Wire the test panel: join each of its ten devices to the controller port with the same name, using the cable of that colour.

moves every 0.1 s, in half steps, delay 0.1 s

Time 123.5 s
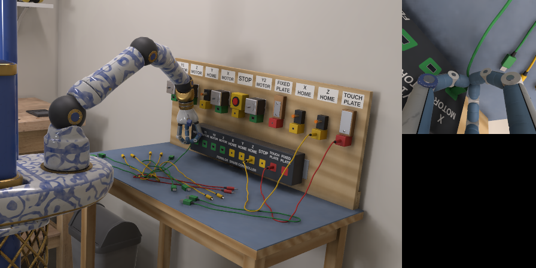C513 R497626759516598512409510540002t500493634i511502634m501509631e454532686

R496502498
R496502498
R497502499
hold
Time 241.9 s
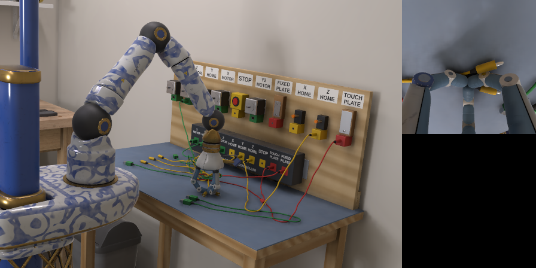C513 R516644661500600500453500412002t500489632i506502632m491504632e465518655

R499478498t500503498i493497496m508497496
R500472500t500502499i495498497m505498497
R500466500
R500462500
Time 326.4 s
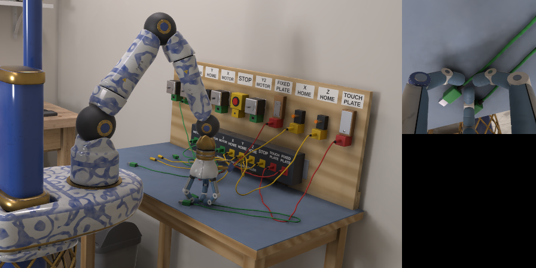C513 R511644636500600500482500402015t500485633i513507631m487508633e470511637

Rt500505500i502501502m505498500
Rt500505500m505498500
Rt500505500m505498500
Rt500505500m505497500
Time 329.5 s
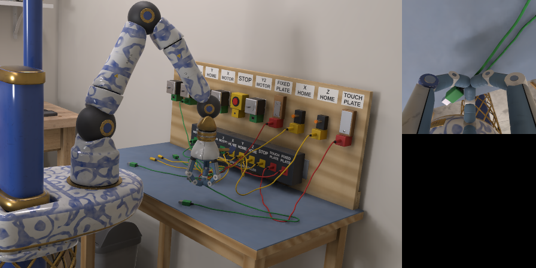C513 R511629636500600500482500402002t500494634i510506630m493506634e459504633

R496486505501472502500
R493480507501464502500
R494478509501460502500
R492474510501456502500
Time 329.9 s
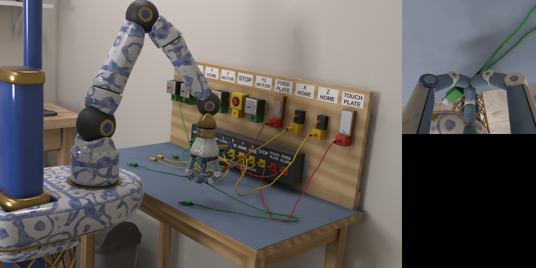C513 R510626637500600500499500400002t500494634i510506630m493506634e457503630

R492472510501452502500t500505496i499499500m507494495
R493472511499450503500t500506496i498499499m508493494
R494472513499446503500t500507495i497498498m509493493
R496470517500444504500m510492492
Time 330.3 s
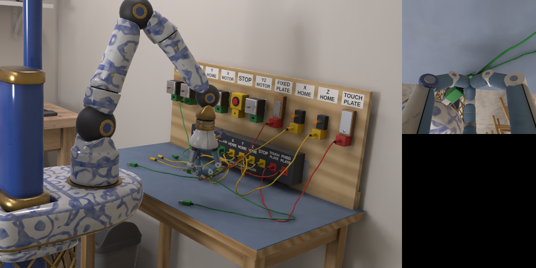C513 R508621640498600500534500406001t500494634i509505630m493506634e453501627

R494470518500442504500t500508494i496498497m511492491
R496470521499440503500m512491491
R499470524499436503500
R501472525499434503500t500508494
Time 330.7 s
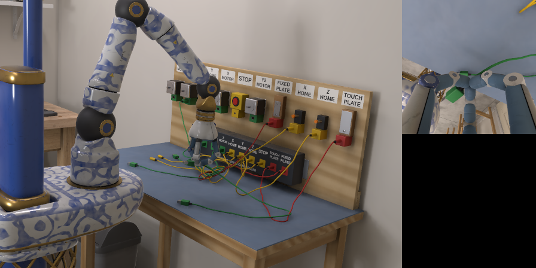C513 R507614644497600499571501429000t500494634i508505629m493506634e451499624

R503472528499434503500
R504474530499432503500
R506476532499430503500
R508480532497428502500
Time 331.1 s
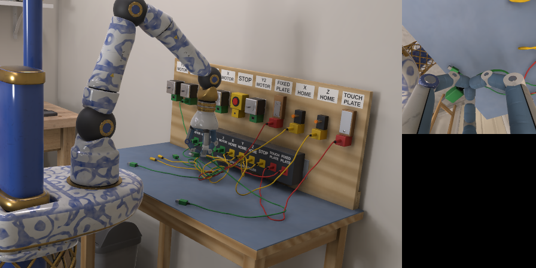C513 R508609649496600496594502466000t500494634i508505629m493506634e450499624

R511482533497428502500
R512484535498428501500
R512486535498428501500
R512486535498428501500
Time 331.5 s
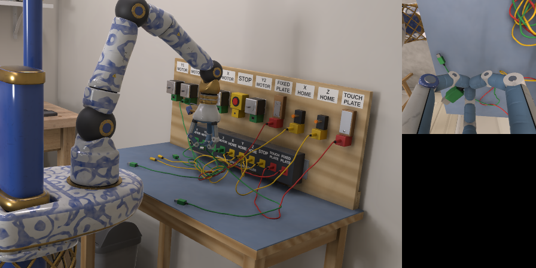C513 R510604657499600492596503526000t500494634i508505629m493506634e451500626

R514488534498428501500
R514488534497426499500
R514488534497426499500
R514488534499428498500
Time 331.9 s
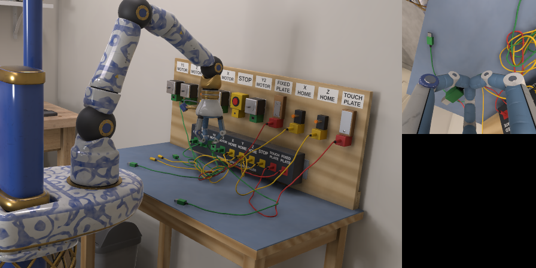C513 R513601664503599490569505573000t500494634i508505629m493506634e453501628

R514488534499430498500
R514488534499432498500
R515488535499432498500
R514488534499432498500
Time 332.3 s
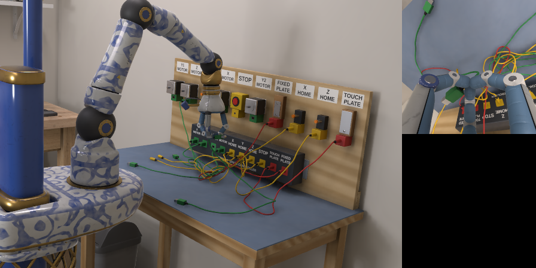C513 R516599671509599492523506597000t500494634i508505629m493506634e454502630

R516488533501434497500
R516488533501436497500
R517488532501440497500
R517490532501442497500
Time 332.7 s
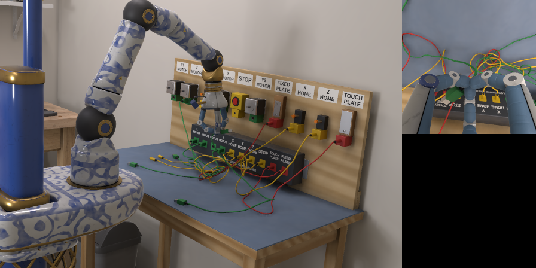C513 R520596679513599497474506596000t500494634i508505629m493506634e456503631

R519492531501444497500
R520492528501446497500
R519492526501450497500
R519492526502454499500
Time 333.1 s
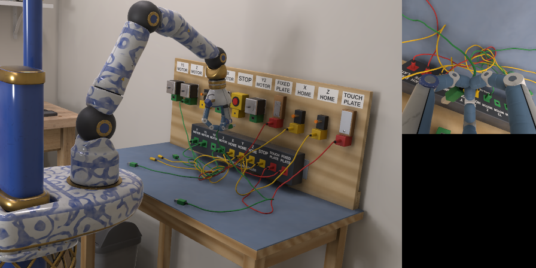C513 R523594685515599502440507580000t500494634i508505629m493506634e459504631

R519494523502458499500
R520496521502462499500
R520494521503466498500
R522496520502478499500
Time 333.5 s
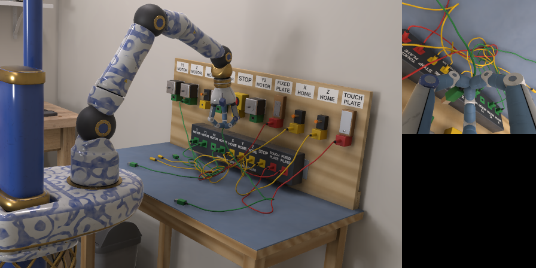C513 R528593691514599508415508553000t500494634i508505629m493506634e464506632

R520496518502490499500i498498499m511492492
R512498512t500505496i500500501m508494494
Rt500505497i501501501m507494495
R500500500
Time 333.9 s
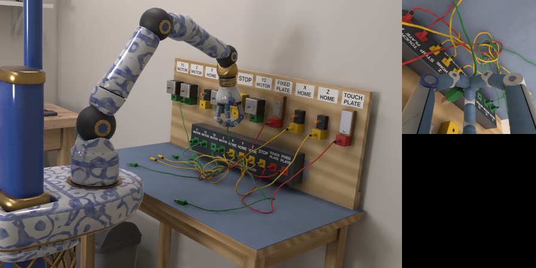C513 R532592695513599511410508544000t500494634i508505630m493506634e467508634

hold
hold
hold
R508500509i500499500
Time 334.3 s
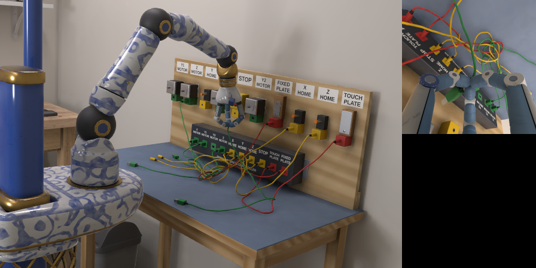C513 R532592695514598511410508544001t500494634i509506630m493506634e467508634

R519502519
R528504527504498502500
R532502532508496505500
R532502529512494509500
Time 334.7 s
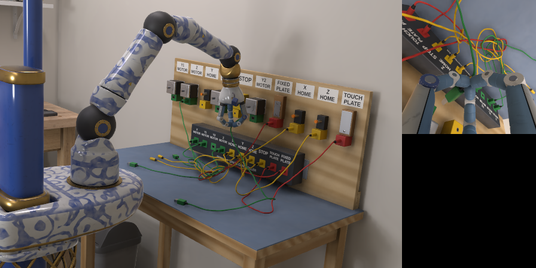C513 R535593698513598512410507543001t500494634i509505630m493506635e471511636

R530504529517494513500t500506496
R523504521519494512500
R517502516515494509500
R510498508
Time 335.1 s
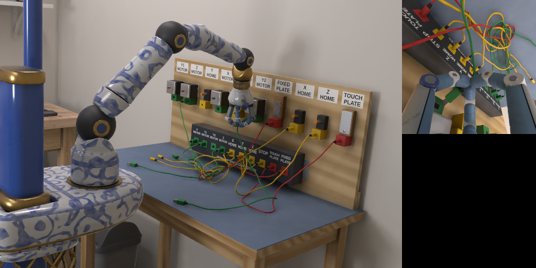C513 R541594704504597522408495539001t500494634i509505630m493506635e480517637

R504500502504500502500
hold
hold
R489496493
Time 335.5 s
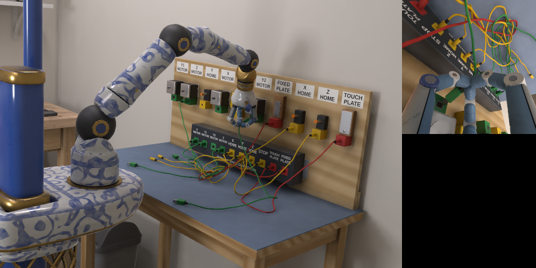C513 R543593706502596526408491538001t500494634i509505630m493506635e482519636

R478494483500498500500
R466492476500492500500
R464492475497486499500
R458490477493470500500
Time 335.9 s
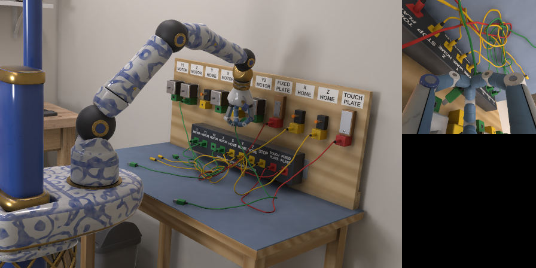C513 R538593703501596527407491536001t500494634i509505630m493506635e478515633

R452488480490454499500
R450486484488442500500i499500499m508493494
R444484490487434498500m508494495
R441482496487430494500m508493494
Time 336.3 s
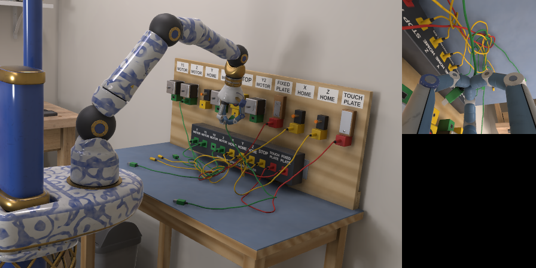C513 R528590698495598520400494506001t500494634i509505630m493506635e475511631

R440478502486428492500m508494495
R442478505488428491500
R444480509490430492500
R446478512492436491500m508493494
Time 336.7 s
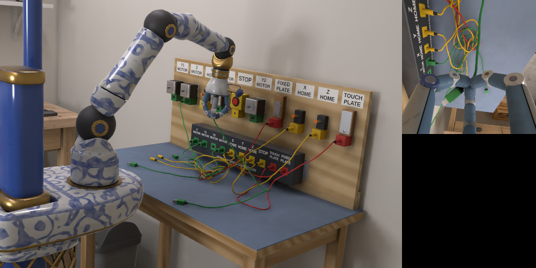C513 R516586698494600507411498455001t500494634i509505630m493506635e470509631

R449478513495444491500m508494494
R454482512496458493500m509493493
R459484509498472497500m508494494
R466486509499486498500
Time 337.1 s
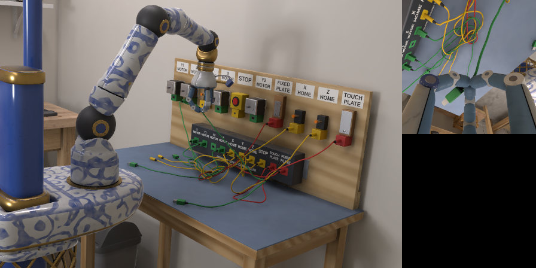C513 R505582700499600500437500423001t500494635i509505630m493506635e465506631

R474490507
R486494504
R494496501
hold
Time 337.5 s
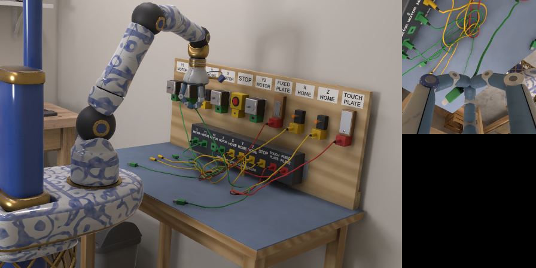C513 R499580702500600500442500419001t500494635i509505630m493506635e462505631

R500500500
hold
hold
hold
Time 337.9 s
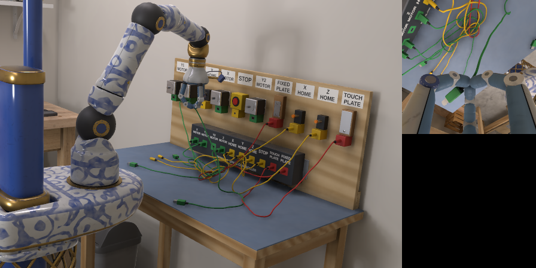C513 R499580702500600500441500419001t500494635i509505630m493506635e462505631

hold
hold
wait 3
R493510497
R484520493
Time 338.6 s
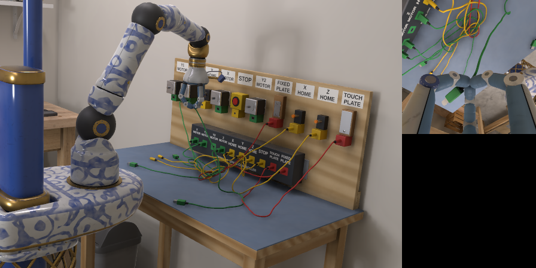C513 R499580702500600500441500419001t500494635i509505630m493506635e462505631

R476532491497498502500
R470542490494494506500
R465554489490490511500
R458560486485488514500
